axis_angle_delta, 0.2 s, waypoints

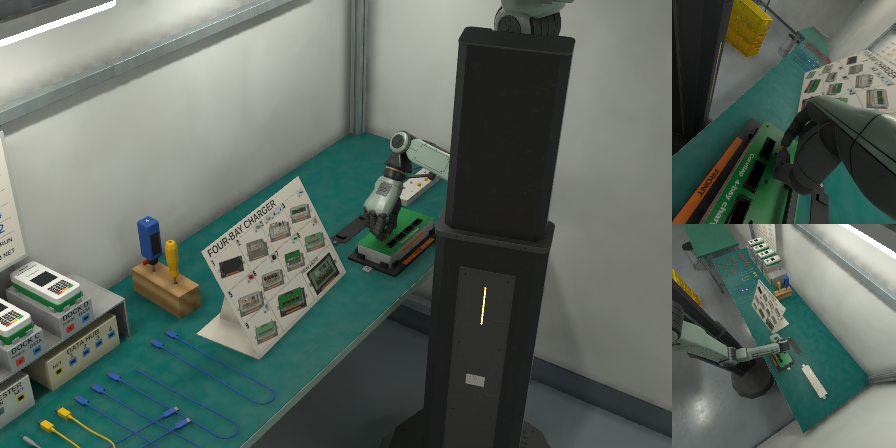R 158 328 69, -2 0 -100, -95 30 2, 0, tips 22 41 129, 25 66 131, 8 54 78, -14 51 70. Base. Camera -1892 -173 1428, 81 25 -53, 30 -95 0

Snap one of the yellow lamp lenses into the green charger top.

position: 0.0 0.0 -0.6; rotation: 0.20 -0.69 0.70 0.3; thumb: 0.1 0.3 -0.1; index: 0.1 -0.4 -0.2; middle: 0.0 0.0 0.0; ring: 0.0 0.0 0.0
base: 0.0 0.0 0.0
